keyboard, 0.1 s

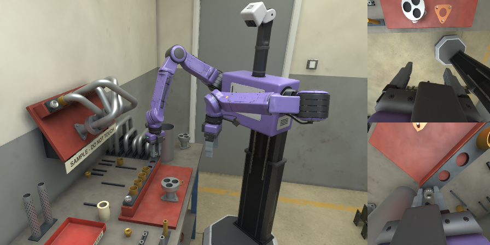R -137 626 1154, -1 100 -1, -72 -1 -70, 26. L 129 472 912, 0 100 0, 38 0 92, 81. Base. Camera 1523, 1 36 93, 100 -2 0

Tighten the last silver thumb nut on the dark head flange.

R> e1 z11
